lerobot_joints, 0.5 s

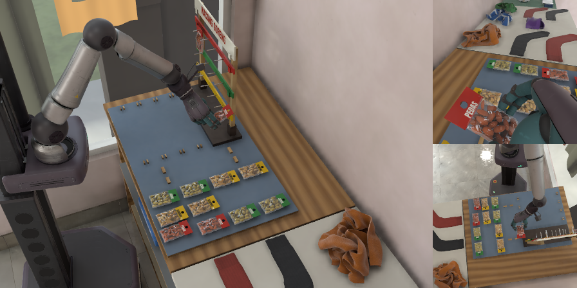R joints -24 39 2 98 110 -48 -9, 622 109 196, 55 12 -82, 15 -99 -3, 43, tips 16 17 124, 24 75 125, 6 75 125, -10 42 58, -22 42 52. Torso joints 732. Base. Camera 360 -1272 1501, 14 69 -72, 98 -18 1
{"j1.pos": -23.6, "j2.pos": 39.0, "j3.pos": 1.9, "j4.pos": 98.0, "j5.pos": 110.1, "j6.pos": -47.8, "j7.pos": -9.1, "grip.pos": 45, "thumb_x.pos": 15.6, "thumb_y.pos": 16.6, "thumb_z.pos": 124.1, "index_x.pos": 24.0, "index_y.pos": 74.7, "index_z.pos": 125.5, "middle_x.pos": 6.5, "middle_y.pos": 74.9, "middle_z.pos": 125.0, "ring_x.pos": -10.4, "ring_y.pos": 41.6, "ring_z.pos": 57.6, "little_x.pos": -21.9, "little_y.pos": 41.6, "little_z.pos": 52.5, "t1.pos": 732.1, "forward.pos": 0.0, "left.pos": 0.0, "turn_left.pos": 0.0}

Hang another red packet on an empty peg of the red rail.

{"j1.pos": -42.7, "j2.pos": 36.8, "j3.pos": 0.4, "j4.pos": 100.8, "j5.pos": 99.3, "j6.pos": -58.9, "j7.pos": 22.5, "grip.pos": 30, "thumb_x.pos": 16.1, "thumb_y.pos": 23.1, "thumb_z.pos": 123.3, "index_x.pos": 23.7, "index_y.pos": 72.0, "index_z.pos": 124.8, "middle_x.pos": 6.4, "middle_y.pos": 71.4, "middle_z.pos": 124.2, "ring_x.pos": -10.6, "ring_y.pos": 41.8, "ring_z.pos": 57.5, "little_x.pos": -21.4, "little_y.pos": 41.2, "little_z.pos": 52.6, "t1.pos": 731.9, "forward.pos": -0.1, "left.pos": -0.1, "turn_left.pos": 0.0}
